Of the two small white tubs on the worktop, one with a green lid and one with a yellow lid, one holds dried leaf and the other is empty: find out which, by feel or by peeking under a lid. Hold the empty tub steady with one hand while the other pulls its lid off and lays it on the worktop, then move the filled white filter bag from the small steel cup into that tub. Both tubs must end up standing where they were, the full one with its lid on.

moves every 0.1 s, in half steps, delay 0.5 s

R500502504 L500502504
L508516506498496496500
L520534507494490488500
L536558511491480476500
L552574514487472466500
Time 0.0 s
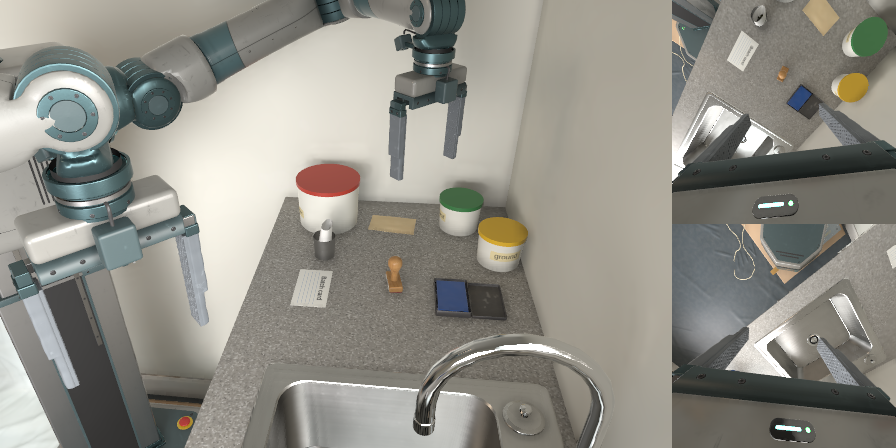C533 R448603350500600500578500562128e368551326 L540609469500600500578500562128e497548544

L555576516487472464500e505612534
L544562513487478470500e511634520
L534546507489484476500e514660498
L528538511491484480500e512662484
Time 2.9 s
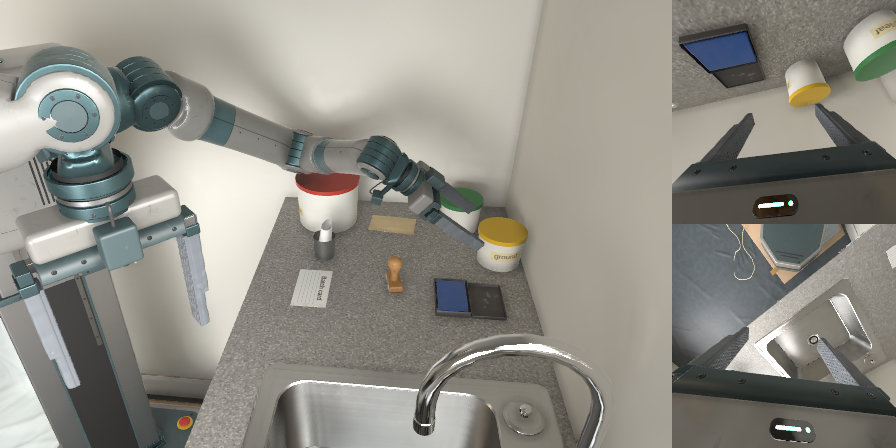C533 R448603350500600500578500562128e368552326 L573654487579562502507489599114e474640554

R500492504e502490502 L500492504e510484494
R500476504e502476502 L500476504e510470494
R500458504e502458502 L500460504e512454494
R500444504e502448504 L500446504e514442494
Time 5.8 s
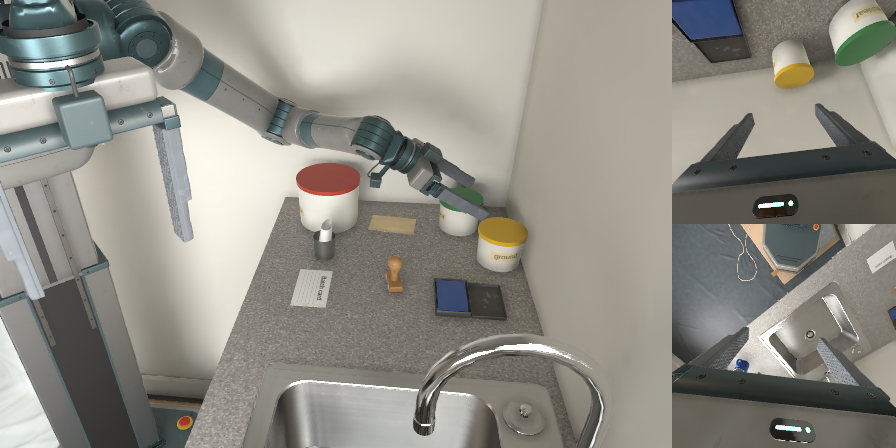C533 R448575350500600500578500562128e368524326 L574642493585553507497493600114e464620555

L521564517
L514540512
hold
hold
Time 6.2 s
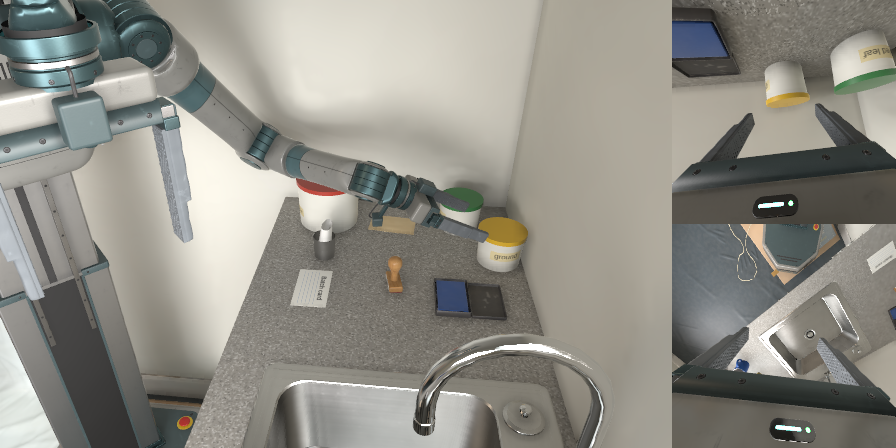C533 R448575350500600500578500562128e368524326 L577660500589543512487499599114e452633549

L500504504
hold
hold
hold
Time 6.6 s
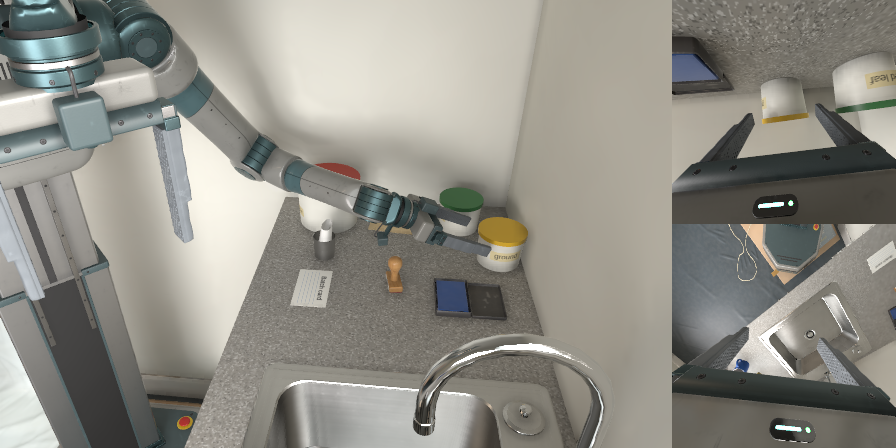C533 R448575350500600500578500562128e368524326 L580670502591540514485500599114e449638544

hold
L500504506
hold
L502504506
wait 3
L516510504
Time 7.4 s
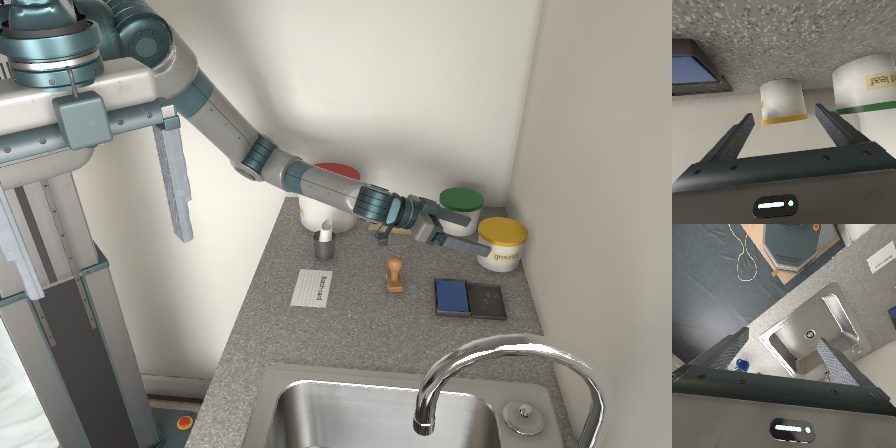C533 R448575350500600500578500562128e368524326 L580670503590540514485499599114e449638543

L534518503
L552526504
L560530508
L562530510
L556528510
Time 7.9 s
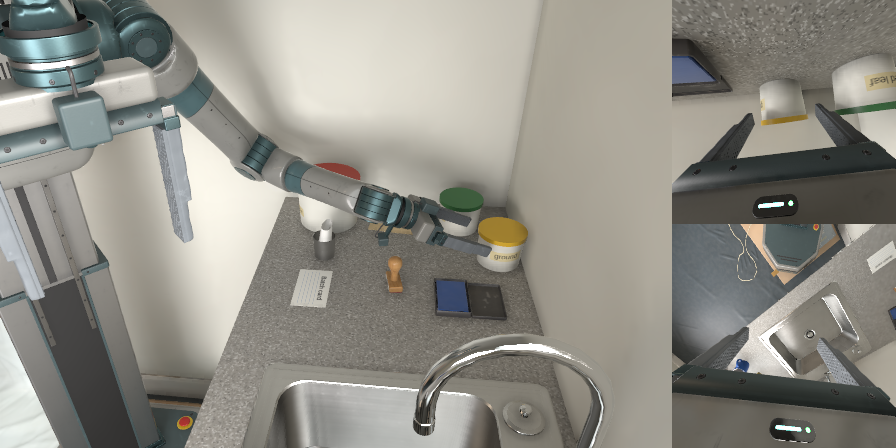C533 R448575350500600500578500562128e368524326 L580670503590540514485500599114e449638543

L544524509
L532518507
L518512505
hold
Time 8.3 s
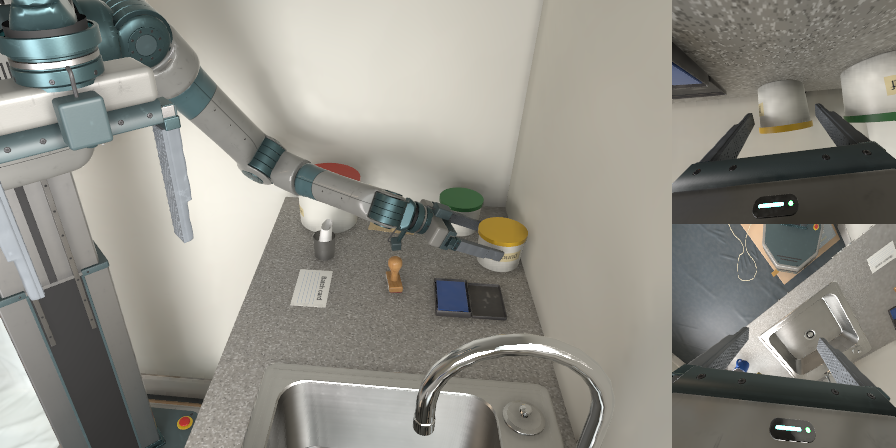C533 R448575350500600500578500562128e368524326 L589674504591540514485499599114e454638539

L504504504
hold
hold
L500504502498500500460
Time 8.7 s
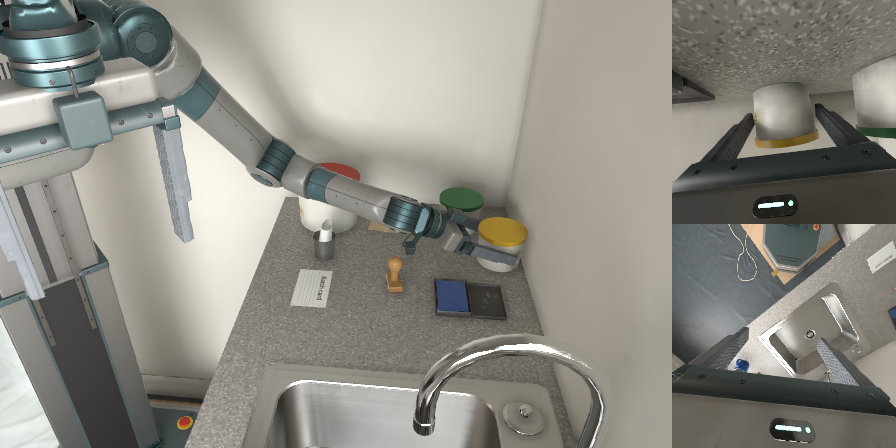C533 R448575350500600500578500562128e368524326 L597678505590540514485499599114e460638535

L500502502498500500460
L500502504498500500460
L500504504500500500490
L500504504500500500490
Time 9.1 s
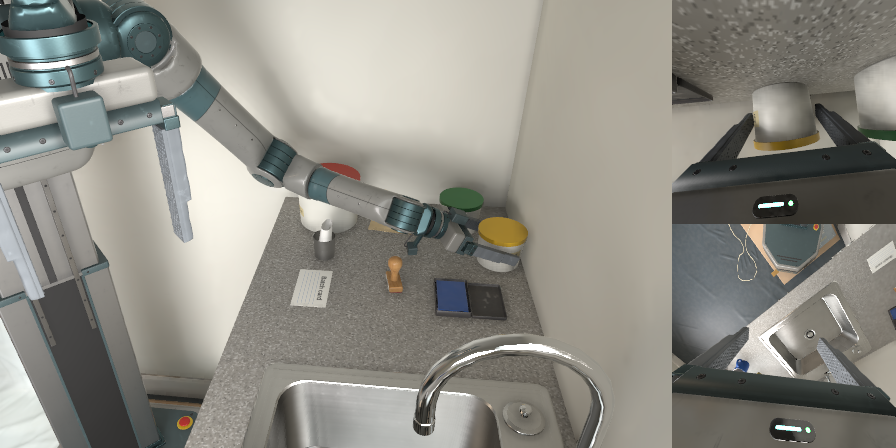C533 R448575350500600500578500562128e368524326 L597678505590540514485499599114e461638534

L500504502500500500490
hold
hold
hold
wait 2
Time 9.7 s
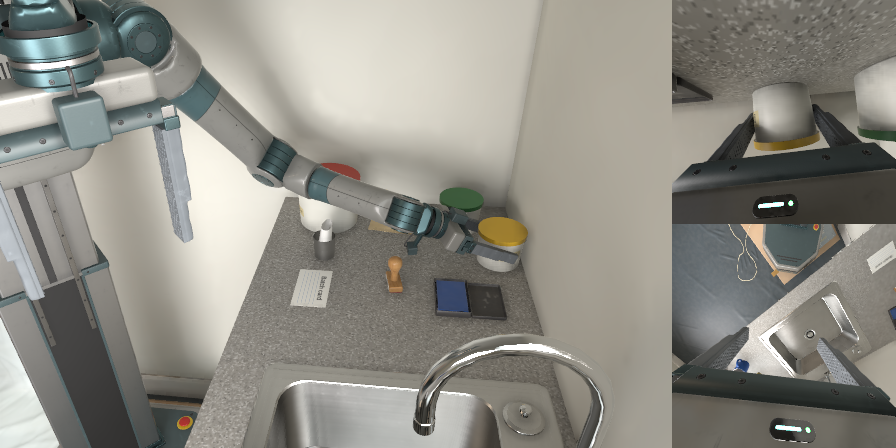C533 R448575350500600500578500562128e368524326 L597678505591540513485500599100e461638534

hold
L500504502
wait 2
L498494502e510490506
L498482502
L496464502
L494454502
L492442504
L492434504
L492432504
L492440502
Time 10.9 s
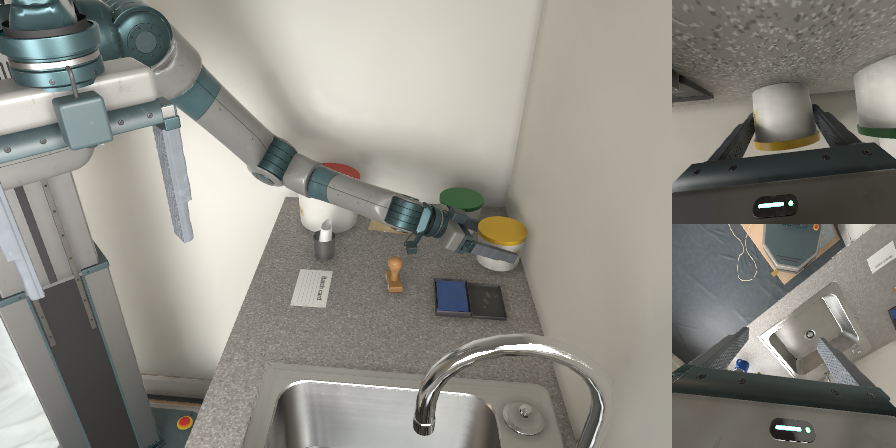C533 R448575350500600500578500562128e368524326 L597677505590540513485500599100e461637535

L496460504e514482516
Le514488506
hold
hold
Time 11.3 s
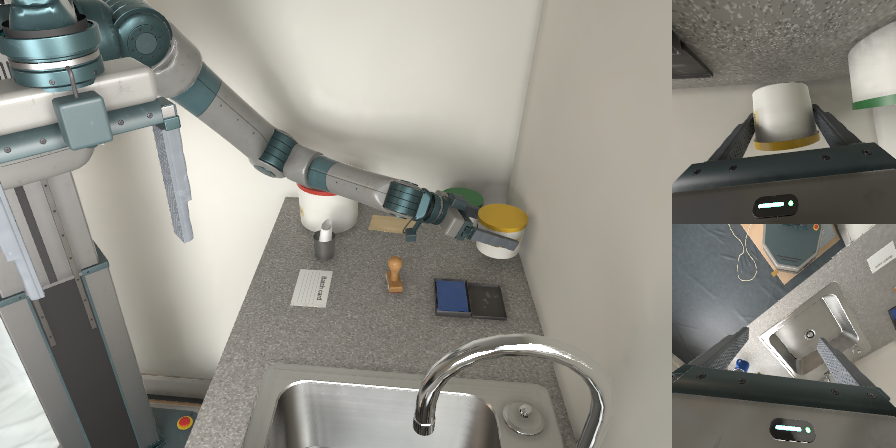C533 R448575350500600500578500562128e368524326 L596667505590540513485500599100e462634540

hold
hold
hold
L500502504
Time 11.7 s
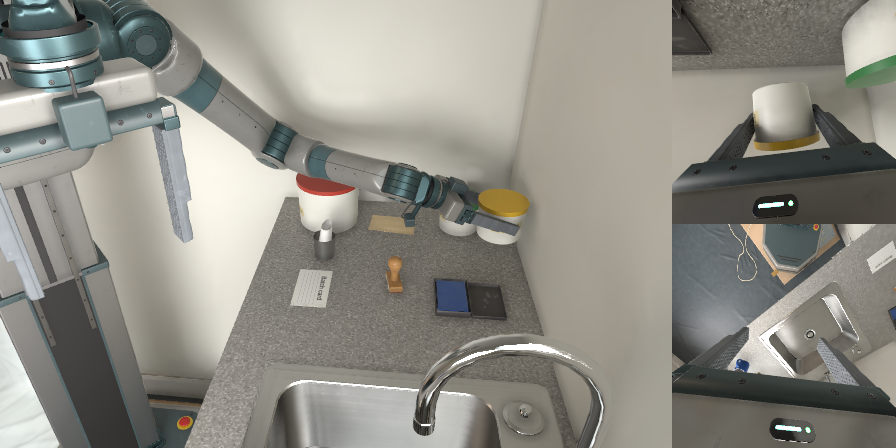C533 R448575350500600500578500562128e368524326 L595659505590540513485500599100e463631544

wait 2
R511512520504508500500 L492502484
R523526535508518500500 L483500467
R538540553514530498500 L472500443500504500500
R548550565518538497500 L466500429500510500500e499512482
R558560578524548495500 L455500409500522500500e498504496
R567566588528556495500 L445498394500532500500e496496510
R571570594532564495500 L436500384500542500500e495488522
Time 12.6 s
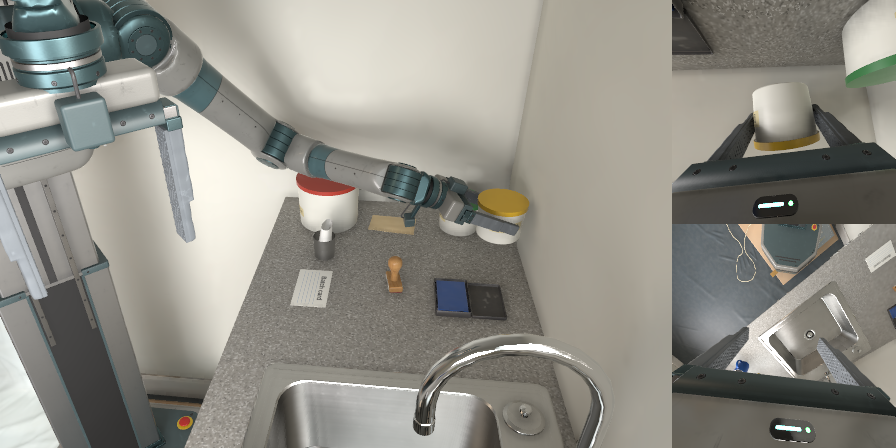C533 R449576351500600502580499560128e368524326 L594658504590540513485500599100e462631544

R573572596534566495500 L430500382498546500500e499482528
R573570594534568493500 L426500386498550500500
R573570592534568493500 L423500390498550500500
R575568590534568493500 L419500394500550500500
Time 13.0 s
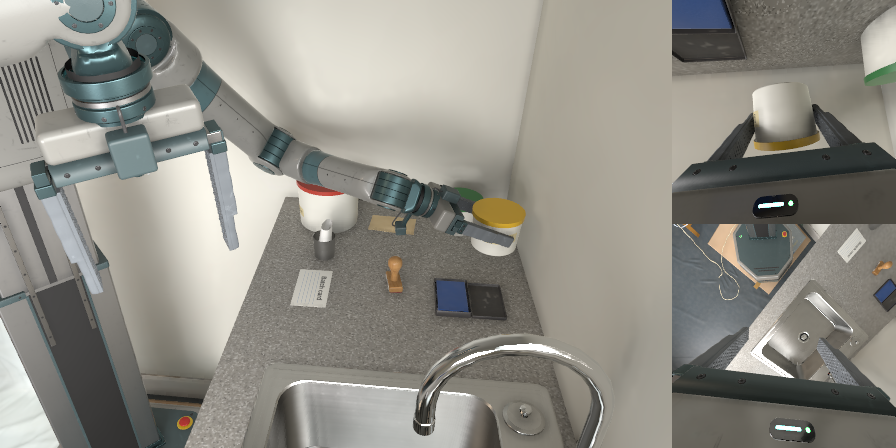C533 R457584362503599513592492539128e374530328 L588658490591540507493500600100e461633541

R575568588534568493500 L415500399500550500500
R577568590534566493500 L413500405500550500500e525456533
R577568590532566493500 L409502409498550502500e531450533
R577568588532564493500 L405500415500550502500e535448529
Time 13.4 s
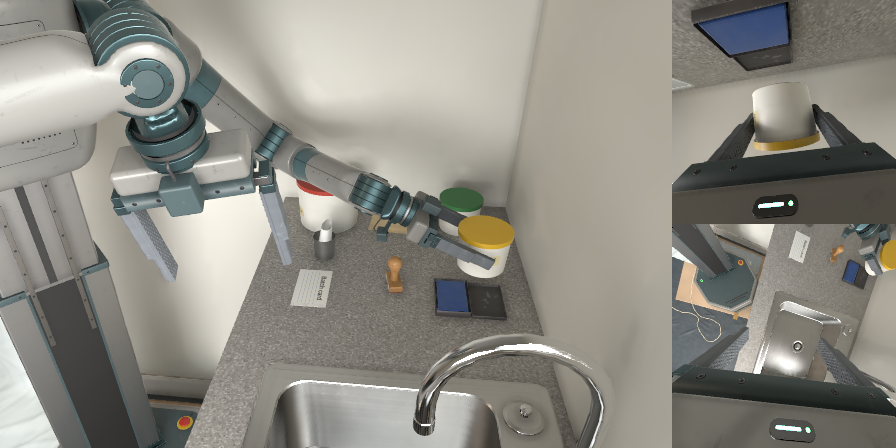C533 R470597377514595528599486498128e380541330 L576657470590540482519500598100e459631546

R575566586530562493500 L399500419500550502500e535448525
R566562576528554495500 L394502421500550500500e539448521
R558554570524546495500 L390502423498550500500
R552550560518536495500 L384502428498548500500
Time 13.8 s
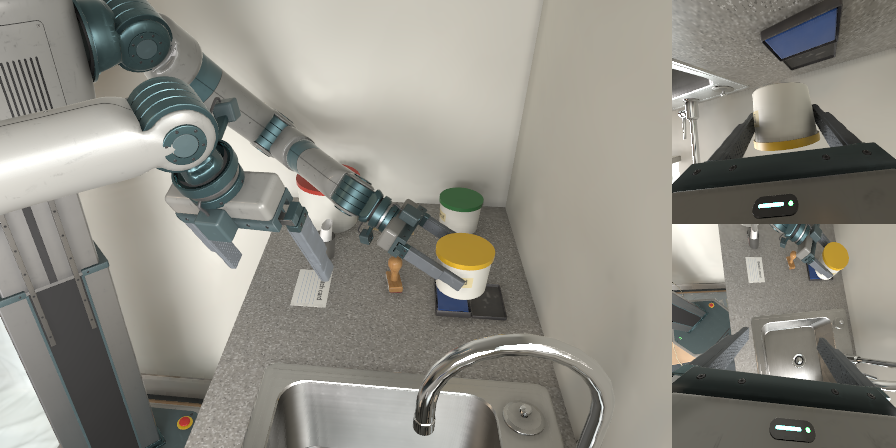C533 R483608392530588537589487457128e385552332 L561657452581540458546499589100e459627552

R548546555512526496500 L380500434498548502500
R546548557e539526547 L386502443500544502500
R546550559 L395502453500540500500
R544546555 L411504463500532500500
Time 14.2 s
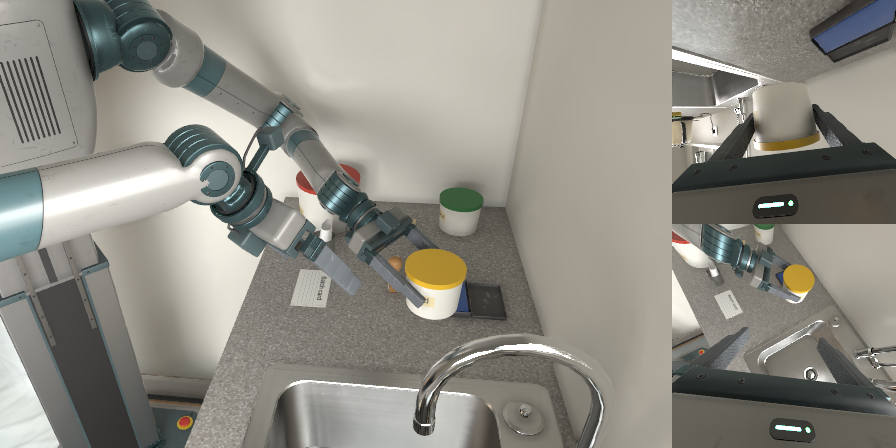C533 R495619405546580538568496427128e390562338 L544656437566541437570499572100e463619557

R535540547 L429502472500524500500
R523524529 L455502483500516500500
R510512516
hold
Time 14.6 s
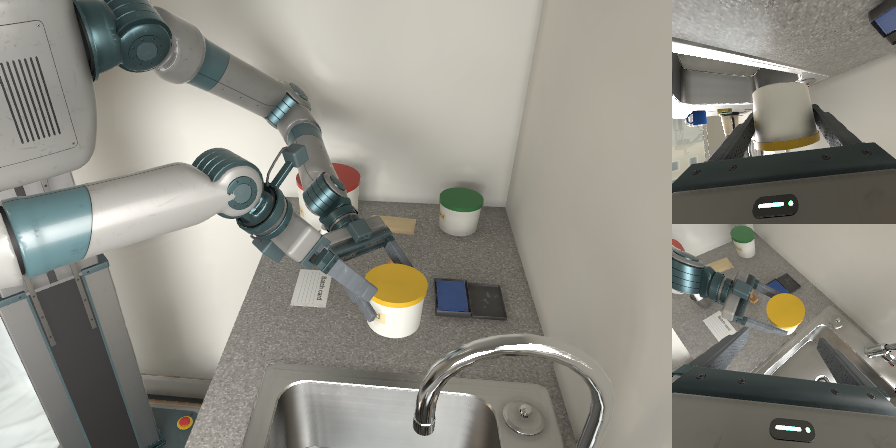C533 R503627415552577537557500418128e396569344 L524657426547541422586500551100e468613559

hold
hold
hold
hold
